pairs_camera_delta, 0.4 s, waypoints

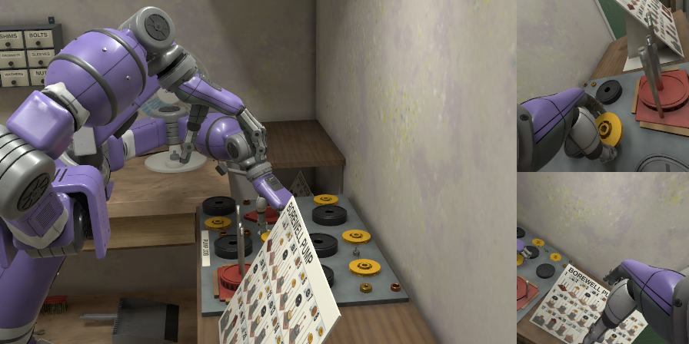R -59 -28 1037, 3 94 33, 99 -6 9, 96, tips 15 -12 123, 21 106 124, 4 106 125, -13 107 122. L 41 146 1506, 3 94 33, -74 -20 64, 62, tips 15 -9 124, 24 -86 126, 6 -86 125, -10 -41 59. Base. Camera 707, -3 -94 -33

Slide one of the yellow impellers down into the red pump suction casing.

R: position x=+0 y=+0 z=+0 | L: position x=-18 y=-73 z=-52 rotation rx=-0.2 ry=-6.0 rz=-2.1 grip=-15 thumb thumb_x=+2 thumb_y=-21 thumb_z=-3 index index_x=-1 index_y=+11 index_z=-1 middle middle_x=-1 middle_y=+12 middle_z=-2 ring ring_x=+0 ring_y=-2 ring_z=-3 | base forward=+0 left=+0 turn_left=+0.0
